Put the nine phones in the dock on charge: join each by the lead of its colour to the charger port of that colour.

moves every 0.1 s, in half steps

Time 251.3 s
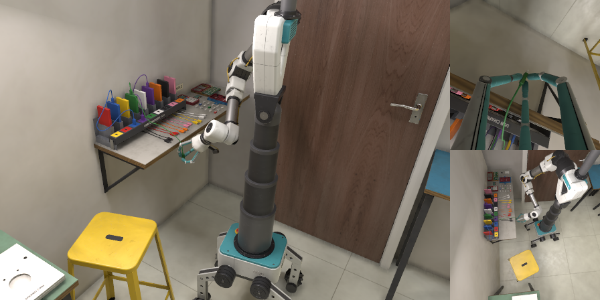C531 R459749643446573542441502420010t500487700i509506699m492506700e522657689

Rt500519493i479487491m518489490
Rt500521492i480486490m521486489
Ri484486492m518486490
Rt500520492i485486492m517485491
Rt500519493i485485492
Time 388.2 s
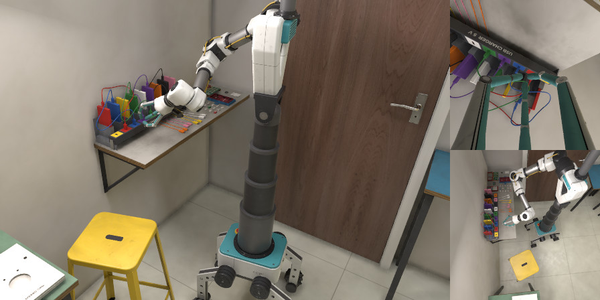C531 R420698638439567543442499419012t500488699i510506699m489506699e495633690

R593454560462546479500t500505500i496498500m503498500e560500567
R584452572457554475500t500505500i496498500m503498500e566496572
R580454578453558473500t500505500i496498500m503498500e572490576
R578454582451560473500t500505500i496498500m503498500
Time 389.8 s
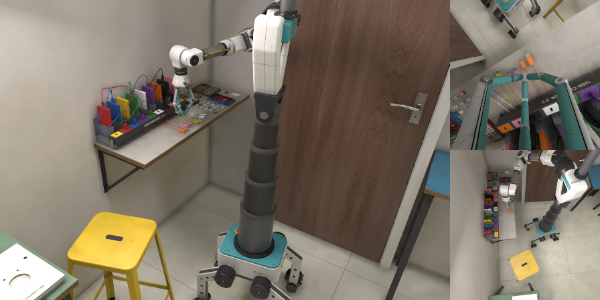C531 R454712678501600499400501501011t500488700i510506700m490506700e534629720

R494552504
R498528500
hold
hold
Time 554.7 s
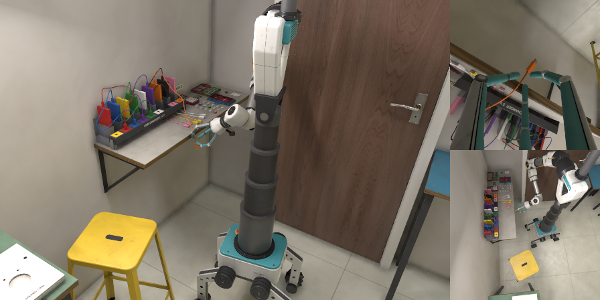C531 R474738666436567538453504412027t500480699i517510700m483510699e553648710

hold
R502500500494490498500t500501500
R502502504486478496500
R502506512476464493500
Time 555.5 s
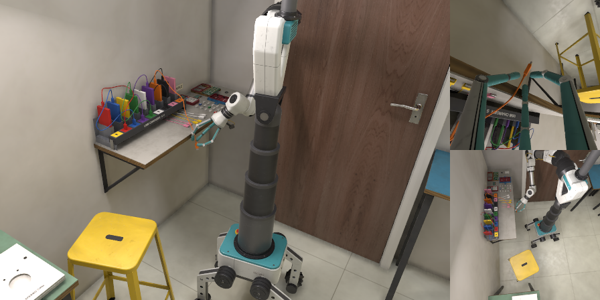C531 R473740666433574501482485403027t500481699i517510700m483510699e560630723

R506516506478466493500
R506522498486480496500
R502524494t500502500i497498500m502499500e498504498
R502518492t500505500i495497500m504497500
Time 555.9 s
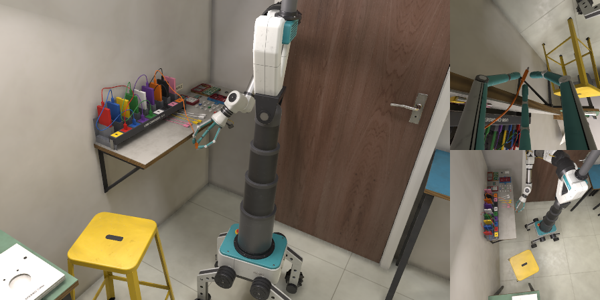C531 R474745666437575483496475403024t500482699i516509700m484510699e563626725

hold
Rt500505500i495497500m504498500
Rt500505500i495497500m504498500
Rt500505500i495497500m504498500
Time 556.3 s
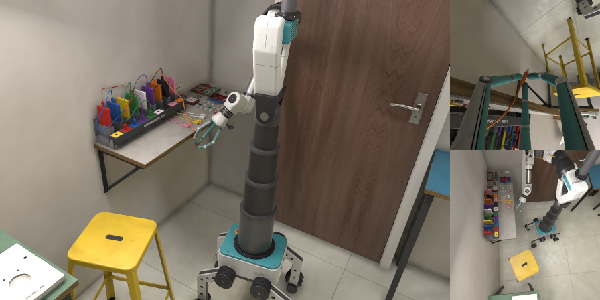C531 R474746665437575483497475403013t500488700i510506700m488507700e562627724

Rt500499500i499499499m504497500
Rm504497500
Rm505497499
Rm505497500
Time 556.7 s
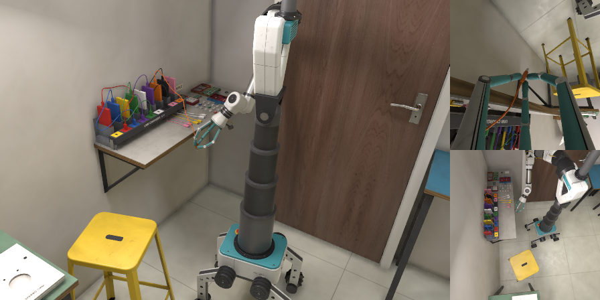C531 R474746665437575483497475403011t500485700i510505699m492505700e562627724

Rt500501500m505497500
Rm504497500
Rt500505498i496498498m505496497
Rt500512495i487493495m513491493
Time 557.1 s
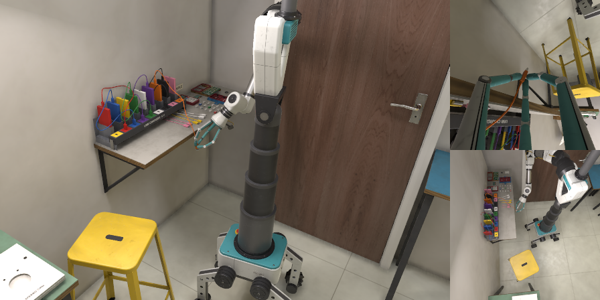C531 R474746665437575483497475403007t500486700i508505698m496504699e562627724

Rt500519492i479488490m521487488
Rt500520492i479488490m522485488
Rt500518493m521485488
hold
Rt500517494
hold
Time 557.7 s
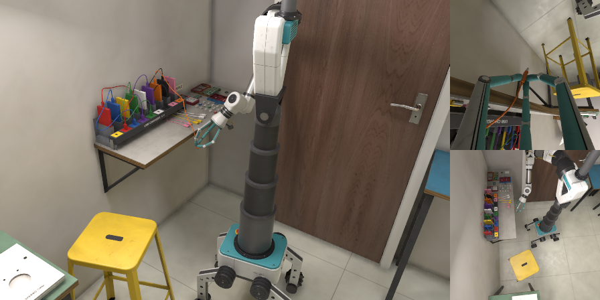C531 R474746665437575483497475403003t500488698i506504697m498504699e562627724

hold
R512482490
R520470484
R520470484
hold
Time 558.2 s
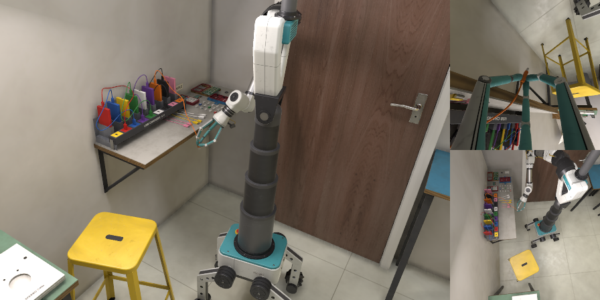C531 R477743664437576483496475403003t500488698i506504697m498504699e563625725

hold
R500496498
hold
hold
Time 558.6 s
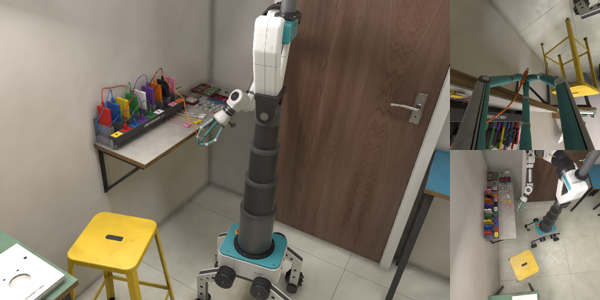C531 R477742664437576483497475403003t500488698i506504697m498504699e564625725

hold
Re512502500
Re530510495
Re548520487
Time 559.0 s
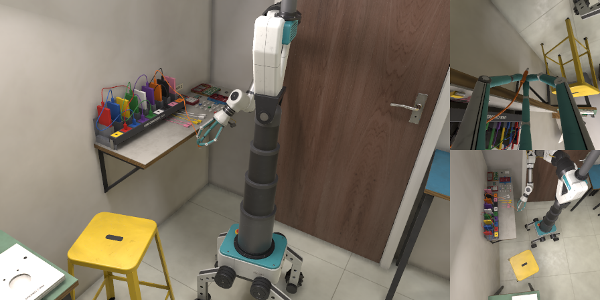C531 R477742664437576483496475403003t500488698i506504697m498504699e565626725

Rm520484488e556522483
Re559524479
Re559526477
Re559526475
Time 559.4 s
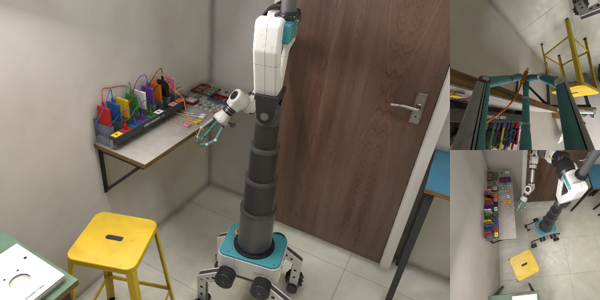C531 R477742664437576482497475403003t500488698i506504697m497504698e574630722

Re557526473
Re555526471
Re555526469
Re555528467
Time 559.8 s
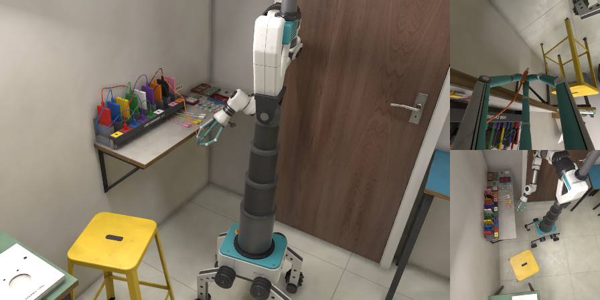C531 R477742664437576482497475403003t500488698i506504697m497504698e582634717

Re553528463
Re551528461
Re551528459
Re549530457
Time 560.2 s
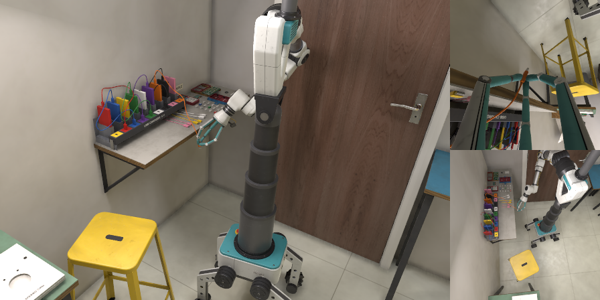C531 R477742664437576482497475403003t500488698i506504697m497504698e590639711

Re549530453
Re547530451
Re545530447
Re539528449
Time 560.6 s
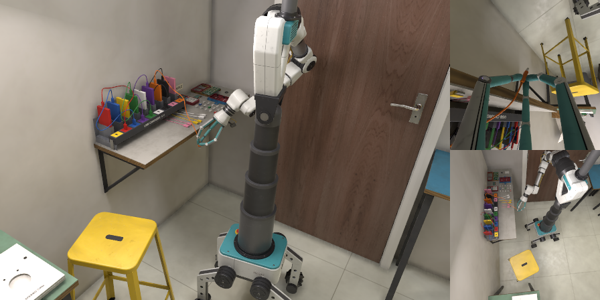C531 R477742663437575482497475403003t500488698i506504697m497504698e598645703

hold
hold
hold
hold
hold
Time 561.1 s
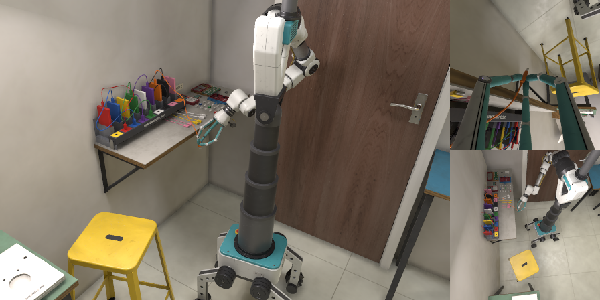C531 R477742663437575483497475403003t500488698i506504697m497504698e601647699

Re508504490
Re519514472
Re527524455
Re531528443
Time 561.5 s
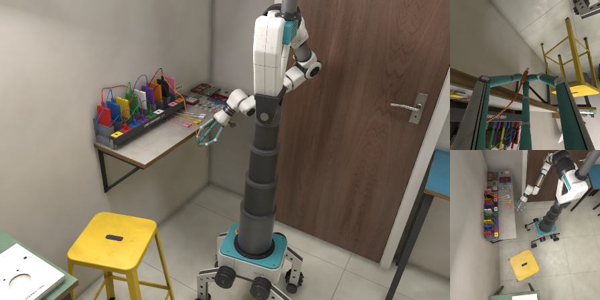C531 R477742663437575482497475403003t500488698i506504697m497504698e603649695

Re532530435
Re530532427
Re524530433
hold
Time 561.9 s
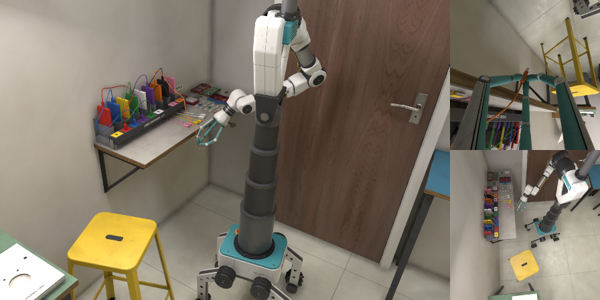C531 R477742663437575482497475403003t500488698i506504697m497504698e608655683

hold
R500498500
Rm520483488
hold
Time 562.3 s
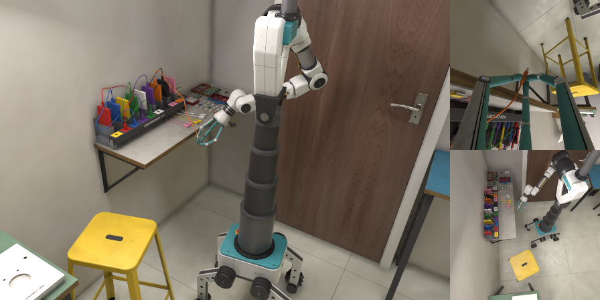C531 R477742663437575483497475403003t500488698i505504697m497504698e609656680

hold
R502460496502502500500t500519493i478487489m522482486e514490500
R504422496502504500500t500520493m523481486e524482501
R502388498504506502500e530476503
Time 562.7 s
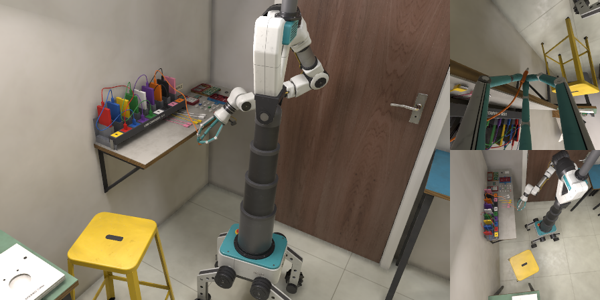C531 R478736663437576484496475403003t500488698i505504697m497504698e610655680

R498378506504508502500e526472513
R489380528500508508500e521462533
R481390550496508512500e515454550
R474412575498512512500e507464544
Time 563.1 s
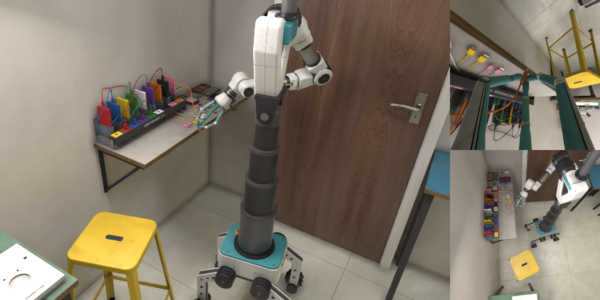C531 R477719666434574487492476403003t500488698i505504697m497504698e614650683

R466432591504518510500e497486524
R462448601512526506500e486514494
R457456607520532502500
R457462607522538501500
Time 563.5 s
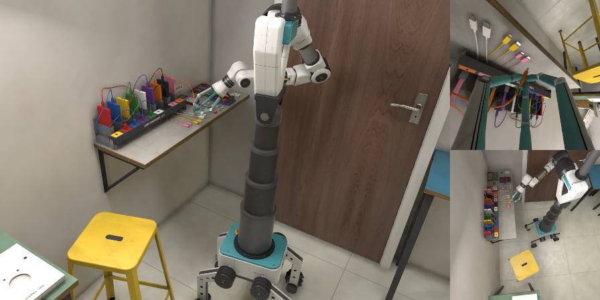C531 R470707685429571499481480404003t500488698i505503697m497504698e612651685

R455466607524538501500
R451470607520536502500
R445472609518532504500
R437478607514526506500
